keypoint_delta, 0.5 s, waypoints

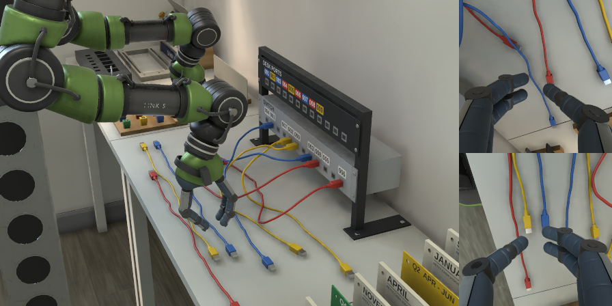R -51 641 1035, 18 98 4, 92 -18 36, 18, tips 0 -18 145, 12 17 147, -12 17 147. L -101 615 1507, 18 98 0, -93 17 34, 19, tips 0 19 145, 12 -17 147, -12 -17 146. Base. Camera 1527, -1 43 90, 100 3 0

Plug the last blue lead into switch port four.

R500500500496501498504499502t500500500i500500500m500500500 L399522535491501492501499542t500501500i500500500m500500500 B500500500
